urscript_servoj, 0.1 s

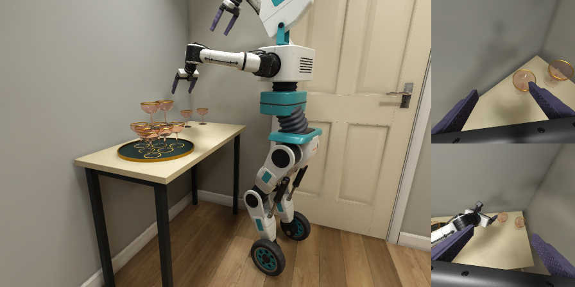R joints 145 -5 -82 51 -77 103 -123, 458 59 1384, 59 7 -80, 7 -100 -4, 128. L joints 101 41 -97 87 74 -58 40, 678 189 1025, 63 -14 -76, -23 -97 -1, 112. Torso joints 346. Base. Camera -525 1229 1114, 63 -73 -28, -76 -66 0
servoj([2.5268, -0.0871, -1.4262, 0.8908, -1.3479, 1.7964, -2.1389]) # right
rq_move(0) # right
servoj([1.7664, 0.7096, -1.6939, 1.5264, 1.2836, -1.0154, 0.6949]) # left
rq_move(31) # left
set_torso([0.346])
set_base([0.000, 0.000, 0.0000])

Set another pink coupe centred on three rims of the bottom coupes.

servoj([1.7227, 0.5446, -1.6989, 1.3874, 1.2004, -1.0120, 0.8258]) # left
set_base([0.000, 0.000, 0.0003])
